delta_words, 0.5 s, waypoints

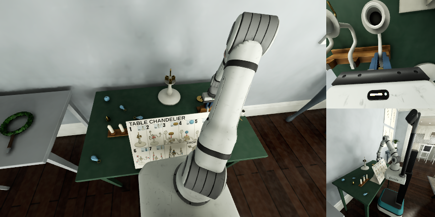R 294 712 540, 1 100 1, -99 1 -12, 11. Base. Head -10 54. Camera 1568, 0 81 59, 100 0 0

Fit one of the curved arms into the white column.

R left 40 up 125 away 31 cw 31 tipleft 1 close 11 B500500500
